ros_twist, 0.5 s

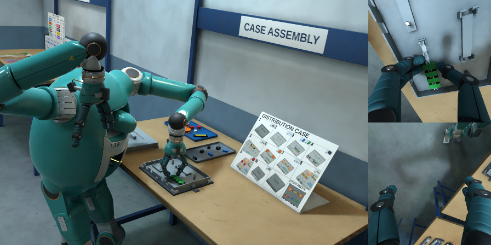R 298 -400 381, 1 0 -100, 0 100 0, 126, tips 0 -75 146, 12 74 147, -12 74 147. L 344 108 37, 2 -1 -100, 74 68 1, 24, tips 0 21 145, 12 -17 145, -12 -23 147. Base. Camera 856 -1189 780, -33 88 -34, 92 38 9

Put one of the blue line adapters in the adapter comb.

right_twist: {linear: {x: 0.000, y: 0.000, z: 0.000}, angular: {x: 0.00, y: 0.00, z: 0.00}}
right_gripper: {position: 0.126}
right_thumb: {thumb_x: 0.000, thumb_y: 0.000, thumb_z: 0.000}
right_index: {index_x: 0.000, index_y: 0.000, index_z: 0.000}
right_middle: {middle_x: 0.000, middle_y: 0.000, middle_z: 0.000}
left_twist: {linear: {x: 0.020, y: 0.108, z: 0.060}, angular: {x: 0.01, y: 0.01, z: -0.52}}
left_gripper: {position: 0.030}
left_thumb: {thumb_x: 0.000, thumb_y: 0.002, thumb_z: 0.000}
left_index: {index_x: 0.000, index_y: -0.006, index_z: 0.002}
left_middle: {middle_x: 0.000, middle_y: 0.002, middle_z: 0.000}
cmd_vel: {linear: {x: 0.000, y: 0.000}, angular: {z: 0.000}}
